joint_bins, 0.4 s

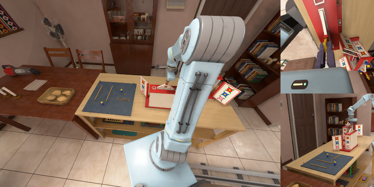R joints 28 15 0 112 -17 62 72, 436 -197 325, 1 0 -100, 90 -44 1, 5. Torso joints 585. Base. Head -19 49. Camera 13 159 770, 62 -21 -76, -32 -95 0

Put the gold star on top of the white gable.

128 130 128 131 130 122 130 0 128 128 128 128 128 128
